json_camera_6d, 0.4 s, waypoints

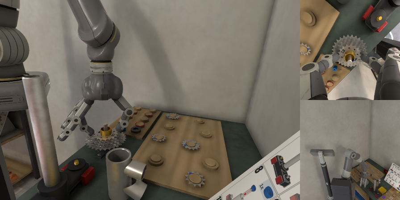R -139 89 502, -3 95 31, -96 5 -26, 64, tips 0 -44 170, 30 115 166, 0 43 173, -30 119 162. Camera 320, 4 -95 -31
{"arm": {"position": [-0.139, 0.089, 0.502], "rotation": [0.263, 0.310, -0.914, -0.964, 0.052, -0.260], "gripper": 0.064, "thumb": [0.000, -0.044, 0.170], "index": [0.030, 0.115, 0.166], "middle": [0.000, 0.043, 0.173], "ring": [-0.030, 0.119, 0.162]}}

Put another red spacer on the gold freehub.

{"arm": {"position": [-0.133, 0.056, 0.497], "rotation": [0.264, 0.309, -0.914, -0.964, 0.052, -0.260], "gripper": 0.051, "thumb": [0.000, -0.039, 0.161], "index": [0.030, 0.124, 0.157], "middle": [0.000, 0.033, 0.160], "ring": [-0.030, 0.124, 0.157]}}
